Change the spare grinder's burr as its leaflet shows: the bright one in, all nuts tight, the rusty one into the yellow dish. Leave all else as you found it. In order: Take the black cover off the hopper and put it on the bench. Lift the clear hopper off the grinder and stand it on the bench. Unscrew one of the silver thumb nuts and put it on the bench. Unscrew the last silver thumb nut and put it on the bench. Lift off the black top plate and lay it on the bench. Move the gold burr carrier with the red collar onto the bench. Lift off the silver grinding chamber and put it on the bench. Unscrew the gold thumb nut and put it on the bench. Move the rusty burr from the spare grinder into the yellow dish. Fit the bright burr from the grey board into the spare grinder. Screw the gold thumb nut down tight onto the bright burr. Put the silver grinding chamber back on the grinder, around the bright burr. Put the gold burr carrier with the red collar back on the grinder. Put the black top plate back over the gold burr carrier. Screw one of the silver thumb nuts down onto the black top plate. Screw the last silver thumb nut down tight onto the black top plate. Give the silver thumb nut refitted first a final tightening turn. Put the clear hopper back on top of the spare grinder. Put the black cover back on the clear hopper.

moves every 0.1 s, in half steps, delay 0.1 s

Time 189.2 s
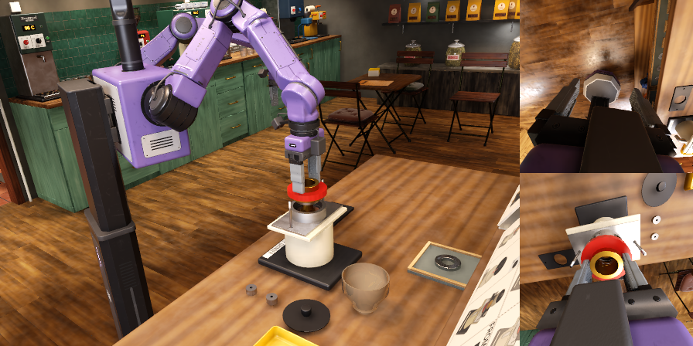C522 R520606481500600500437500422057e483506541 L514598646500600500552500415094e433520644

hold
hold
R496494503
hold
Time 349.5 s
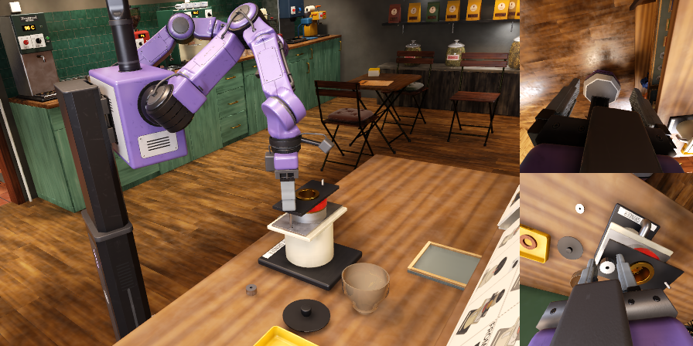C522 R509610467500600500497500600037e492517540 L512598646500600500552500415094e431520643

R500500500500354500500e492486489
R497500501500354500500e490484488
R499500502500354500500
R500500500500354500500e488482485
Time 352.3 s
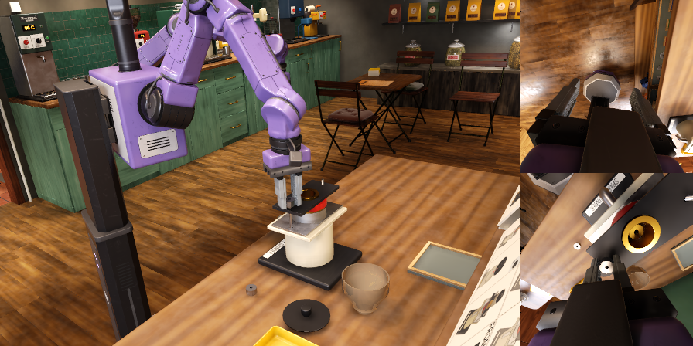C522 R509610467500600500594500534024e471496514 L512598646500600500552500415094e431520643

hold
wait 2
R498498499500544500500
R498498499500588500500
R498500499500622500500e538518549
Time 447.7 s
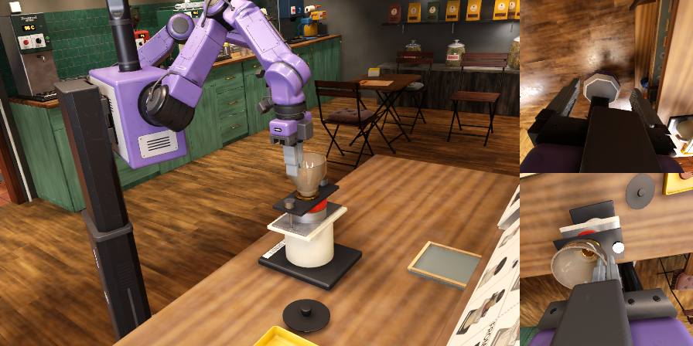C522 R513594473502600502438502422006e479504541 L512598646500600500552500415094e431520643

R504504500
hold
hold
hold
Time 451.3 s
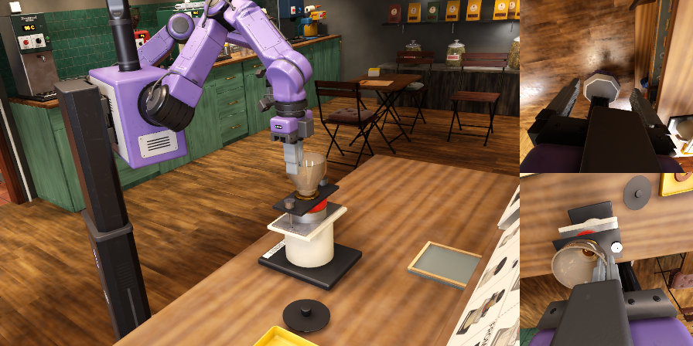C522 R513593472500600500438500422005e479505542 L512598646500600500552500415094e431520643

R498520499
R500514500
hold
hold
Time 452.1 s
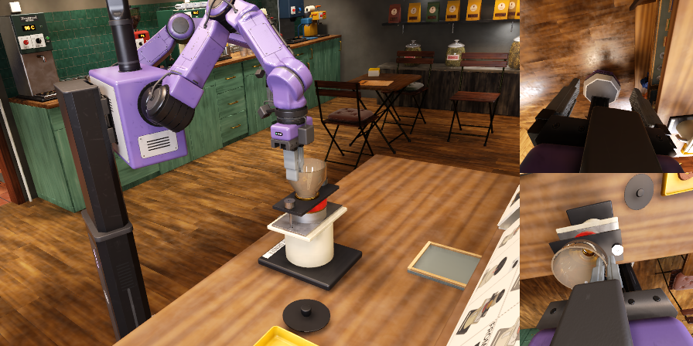C522 R513596472500600500438500422022e480506541 L512598646500600500552500415094e431520643

hold
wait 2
R500478500
R498458495500500500506
R499442468
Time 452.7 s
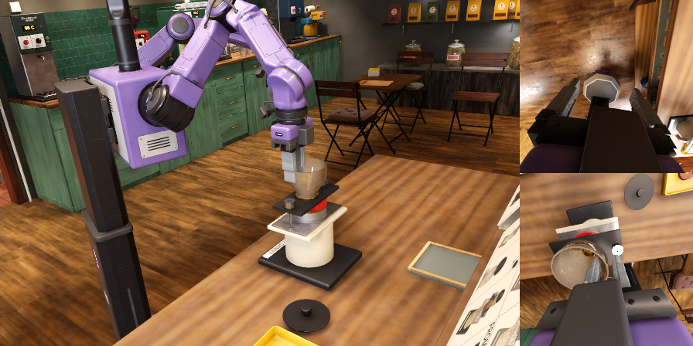C522 R513596472500600500438500422023e480506541 L512598646500600500552500415094e431520643

R498448438500500500513e506488458
R498484409e531500428
R499530394500500500514e549514411
R499578398e558528402
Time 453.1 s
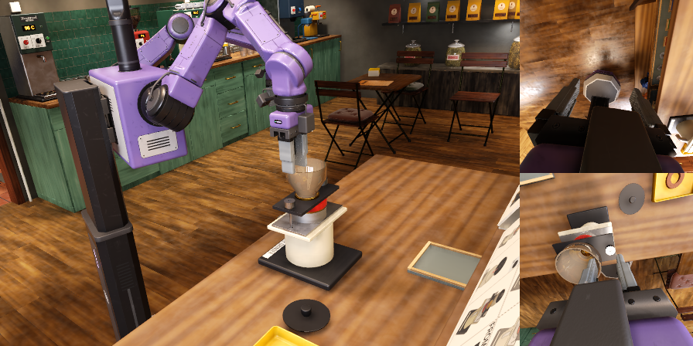C522 R513588465500600500438500422036e480504536 L511598646500600500552500415094e431520643

R499606411e559538404
R499624425e557548408
R499628434498500499503e554554409
R498632438e548560408
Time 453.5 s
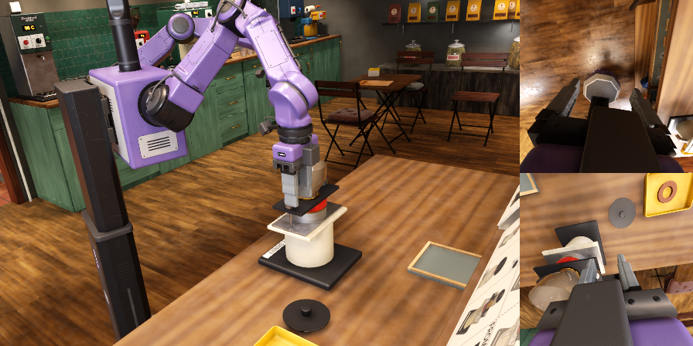C522 R513602450500600501438501422040e490509520 L512598646500600500552500415094e431520643

R498634440e543566410
R499638441
R498636443
R499626445
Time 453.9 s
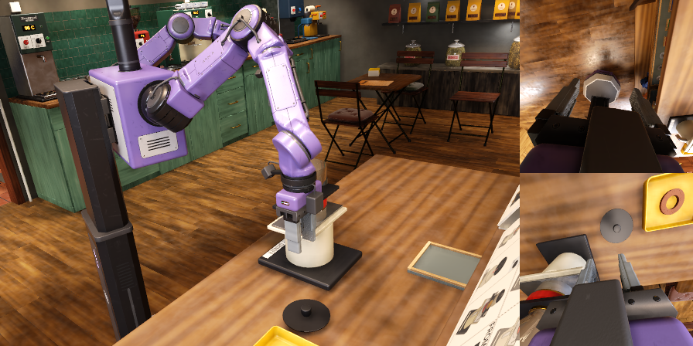C522 R513623440500600501438501422043e497519505 L512598646500600500552500415094e431520643

R498612452
R498588461
R499564472
R499538484
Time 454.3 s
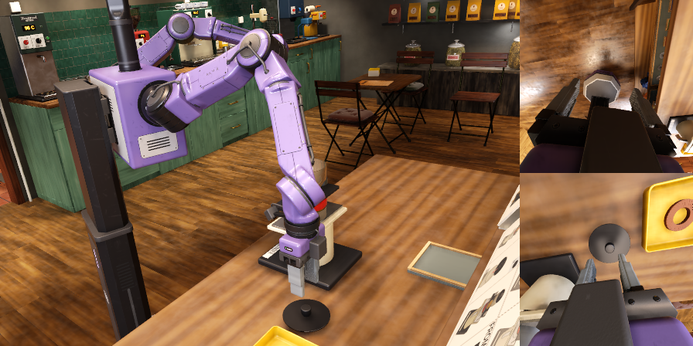C522 R513642432500600501438501422043e500531492 L512598646500600500552500415094e431520643

hold
hold
hold
hold
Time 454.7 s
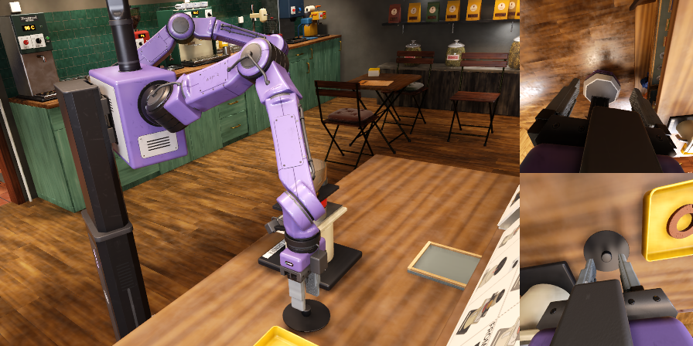C522 R513647429500600500438500422043e500534489 L512598646500600500552500415094e431520643

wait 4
R499510502
R499520502
R497532501e506524492
R500536500
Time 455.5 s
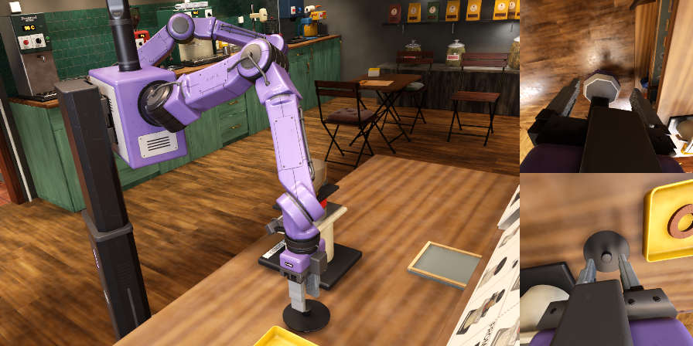C522 R513648430500600500438500422043e500535488 L512598646500600500552500415094e431520643

R500536500
R500530500
R500518500
hold
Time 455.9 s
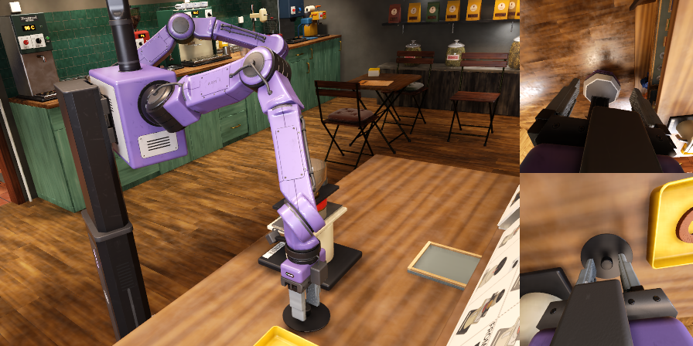C522 R513654430500600500438500422043e501539487 L512598646500600500552500415094e431520643

hold
hold
R500500500500502500460
R500500500500502500460
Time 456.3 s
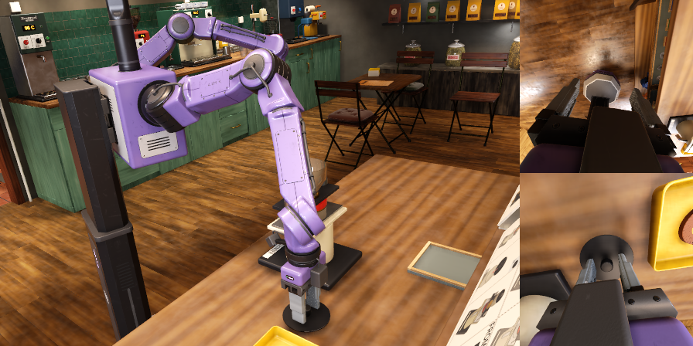C522 R513655430500600500438500422043e501539486 L512598646500600500552500415094e431520643

R500500500500500500475
hold
R500498500
R500486500
R500472500
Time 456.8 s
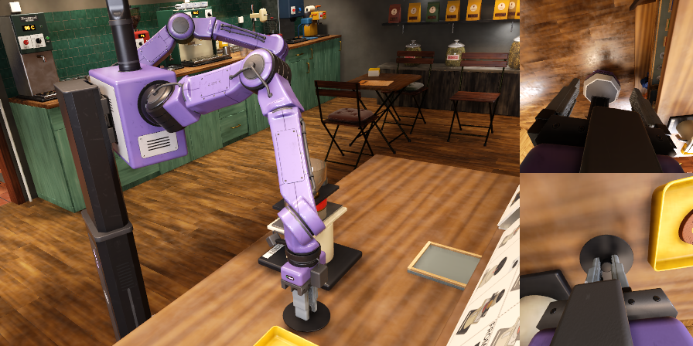C522 R513655430500600500438500422020e501539486 L512598646500600500552500415094e431520643

R500464500
R499464502
R497474501
hold
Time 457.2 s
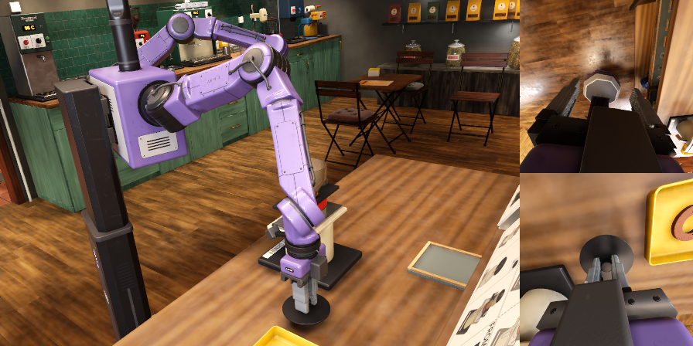C522 R513650430500600500438500422020e500536488 L512598646500600500552500415094e431520643

hold
hold
hold
hold
R501478507
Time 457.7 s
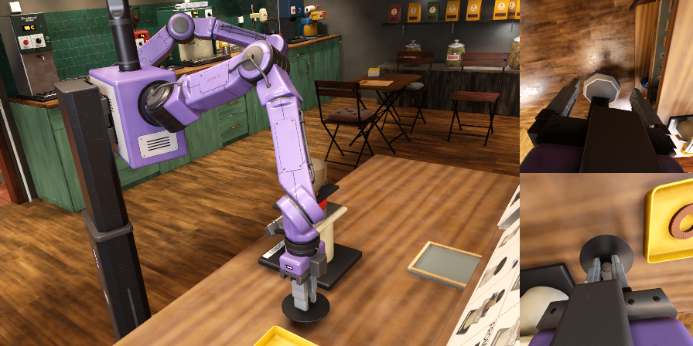C522 R513649430500600500438500422020e500535489 L512598646500600500552500415094e431520643

R503456515
R505424525
R505400534
R504382540e488430575
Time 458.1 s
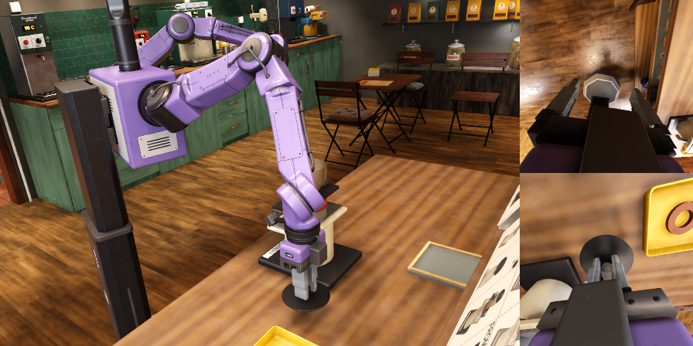C522 R513641432501600500438500422020e500531492 L512598646500600500552500415094e431520643

R505372543
R505370543
R506368544
R505368546e466442577
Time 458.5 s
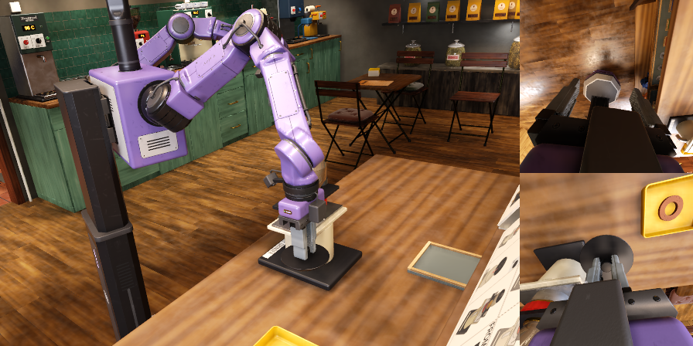C522 R514621439501600500438500422020e497520504 L512598646500600500552500415094e431520643

R504370547
R506372553
R508376558
R510390575e455462582
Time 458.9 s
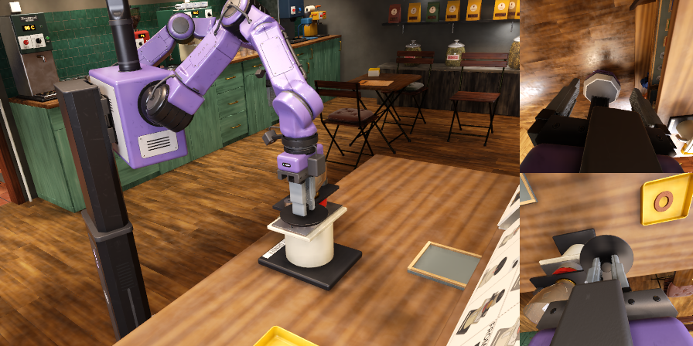C522 R515601446501600500438500422020e491510517 L512598646500600500552500415094e431520643

R513408592e454472591
R516438612
R518466625
R516486624
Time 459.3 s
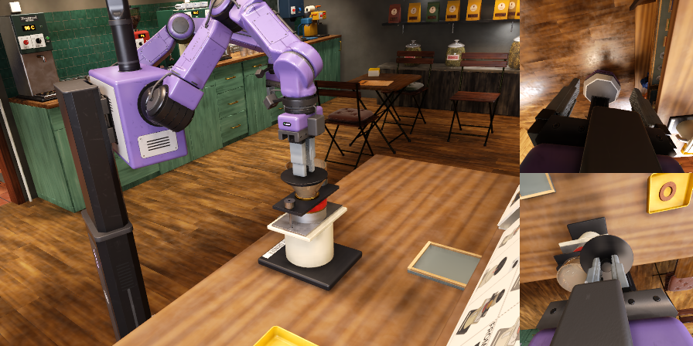C522 R518587461501600500438500422020e484505531 L512598646500600500552500415094e431520643

R516496612
R511500587e472506562
R510500564
R505502539
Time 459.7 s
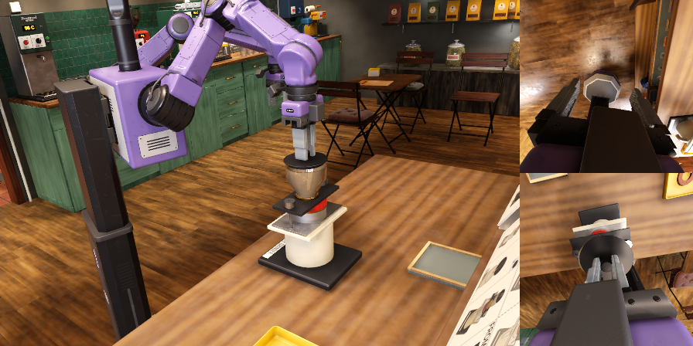C522 R520585478501600500438500422020e477504544 L512598646500600500552500415094e431520643

hold
hold
hold
hold
hold
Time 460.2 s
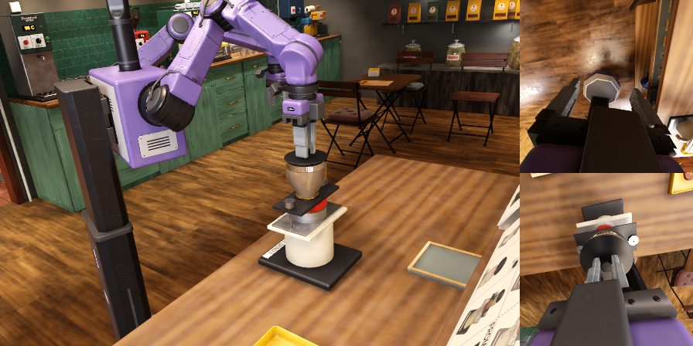C522 R520586481500600500438500422020e475505548 L512598646500600500552500415094e431520643

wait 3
R500506500
R499512497
R499524497
R498528499
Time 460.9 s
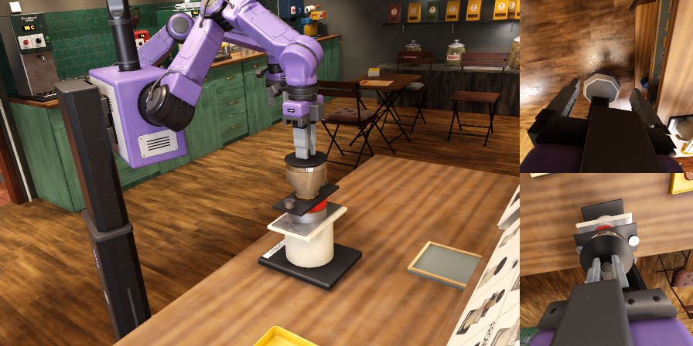C522 R520587481500600500438500422020e476505548 L512598646500600500552500415094e431520643

R500524500
hold
hold
hold
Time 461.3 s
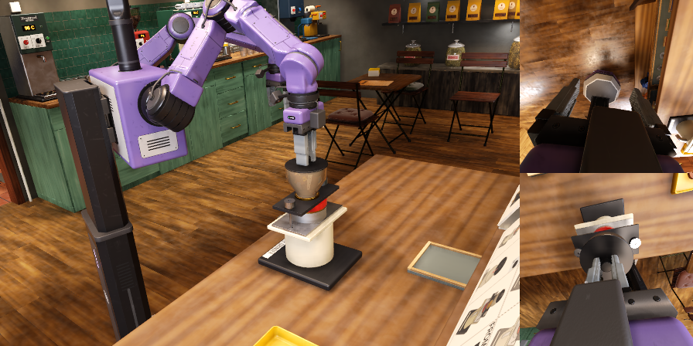C522 R520590481500600500438500422020e477506547 L512598646500600500552500415094e431520643

R500500500500500500524
hold
R500500500
hold
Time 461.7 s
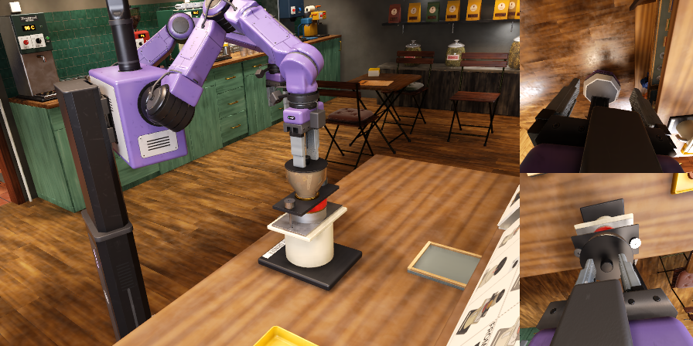C522 R520590481500600500438500422044e477506547 L512598646500600500552500415094e431520643

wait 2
R498476499
R491452495500500500513
R467430481e468480501
R435422464500500500518e462476496
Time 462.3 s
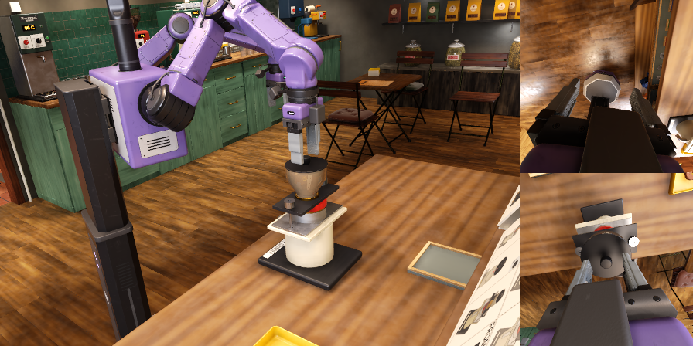C522 R520586481500600500438500422057e476505547 L512598646500600500552500415094e431520643

R404434445e463474489
R387452436500500500513e465474481
R382468432e472476476
R391476436499500502506
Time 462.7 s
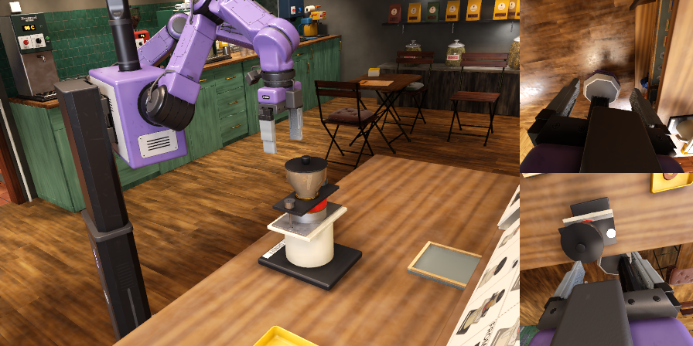C522 R505576472501600500438501422088e470501546 L512598646500600500552500415094e431520643

R411482449
R434488463
R459494479
hold
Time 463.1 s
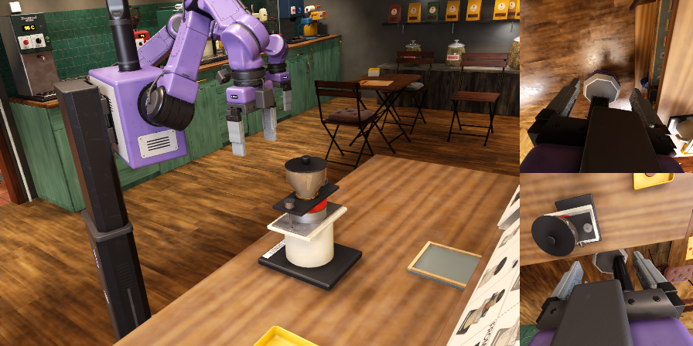C522 R492573464501600500438500422094e466498542 L512598646500600500552500415094e431520643

R493500496
hold
hold
hold
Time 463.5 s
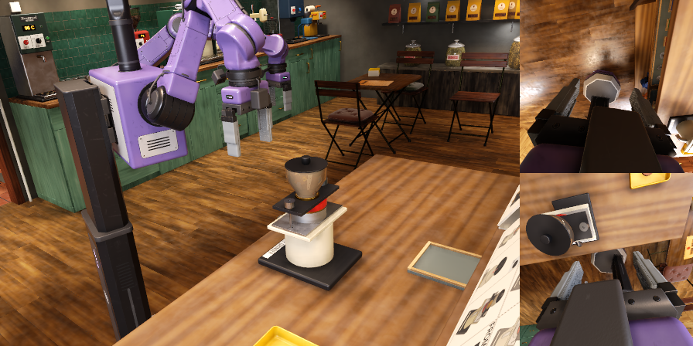C522 R490573464500600500438500422094e466497541 L512598646500600500552500415094e431520643

hold
hold
hold
hold
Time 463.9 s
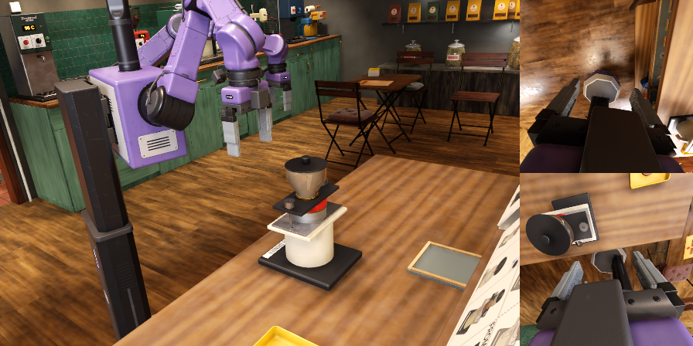C522 R490573464500600500438500422094e466497541 L512598646500600500552500415094e431520643

hold
hold
hold
hold
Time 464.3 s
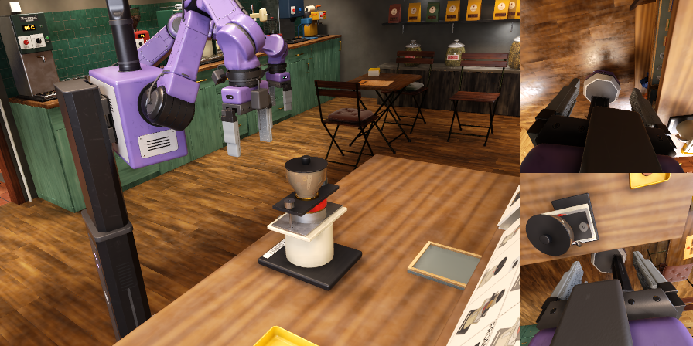C522 R490573464500600500438500422094e466497541 L512598646500600500552500415094e431520643

done
